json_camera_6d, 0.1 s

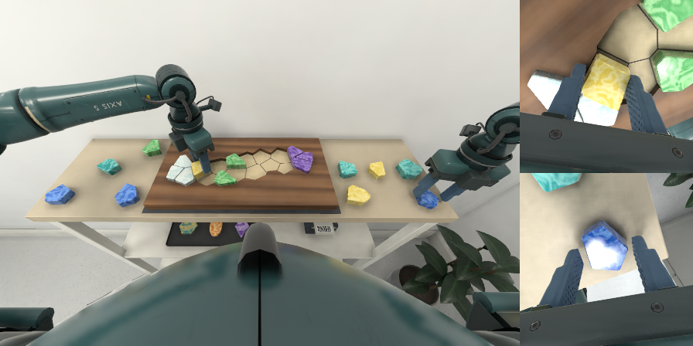R 425 51 469, 0 65 76, 98 16 -13, 52. L -158 -27 514, -1 64 76, 66 58 -48, 43. Base. Head 0 50. Camera 423, 0 -64 -77
{"right": {"position": [0.425, 0.051, 0.469], "rotation": [0.208, -0.747, 0.631, 0.978, 0.158, -0.135], "gripper": 0.052}, "left": {"position": [-0.158, -0.027, 0.514], "rotation": [0.755, -0.498, 0.427, 0.656, 0.580, -0.483], "gripper": 0.043}, "base": [0.000, 0.000, 0.000], "head": [-0.001, 0.872]}

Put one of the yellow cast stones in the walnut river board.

{"right": {"position": [0.425, 0.054, 0.474], "rotation": [0.208, -0.748, 0.630, 0.978, 0.159, -0.134], "gripper": 0.052}, "left": {"position": [-0.158, -0.024, 0.518], "rotation": [0.755, -0.499, 0.426, 0.656, 0.580, -0.483], "gripper": 0.033}, "base": [0.000, 0.000, 0.000], "head": [-0.001, 0.872]}
